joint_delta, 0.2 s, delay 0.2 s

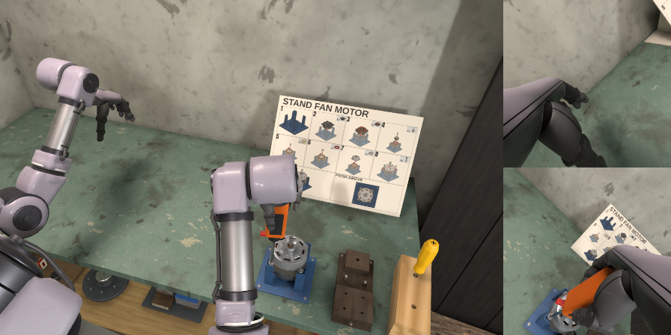R joints 13 38 128 42 -95 9, 480 -355 244, 1 -4 -100, 96 27 0, 36, tips 14 20 124, 23 70 125, 5 72 125, -13 73 121, -32 67 110. L joints 34 -17 99 -17 -96 -3, 597 177 235, 0 0 -100, -100 0 0, 96, tips 15 12 123, 26 -105 124, 5 -106 125, -16 -106 122, -40 -102 103. Torso joints 738. Base. Camera -10 -533 810, 69 32 -64, 44 -90 2

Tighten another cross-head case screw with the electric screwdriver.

R500569477629561412484t517540484i498482495m499488497r500495499l500500500 L501500500500500500500 B500500500
